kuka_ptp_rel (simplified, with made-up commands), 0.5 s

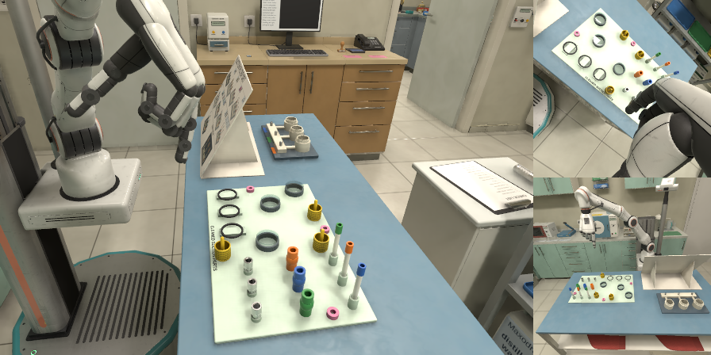R joints 59 31 34 -55 146 -122, 326 -479 319, -53 -8 -84, 84 7 -54, 99, tips 21 -16 175, 22 148 176, 9 62 106, -14 57 94, -30 55 86. Torso joints 405. Base. Camera 439 -991 541, 15 84 -52, 99 -16 4

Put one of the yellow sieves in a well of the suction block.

PTP_REL {A1 3.14, A2 -5.60, A3 8.52, A4 15.52, A5 -14.39, A6 18.86}
GRIP(70.4)
SET_thumb({thumb_x 0.3, thumb_y 15.4, thumb_z 1.4})
SET_index({index_x 0.1, index_y -24.5, index_z 1.2})
